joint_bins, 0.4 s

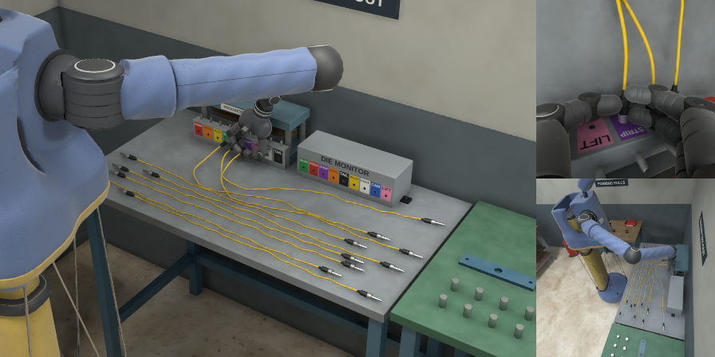R joints 83 41 -110 85 -48 13 56, 833 -204 35, 2 40 -92, 17 90 40, 4, tips 0 -16 158, 15 8 160, -15 13 160. Torso joints 846. Base. Camera -1207 -1220 1414, 76 35 -55, 41 -91 0

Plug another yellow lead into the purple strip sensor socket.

128 132 129 136 128 123 131 49 128 108 135 128 151 132 128 147 132 128 129 128 128
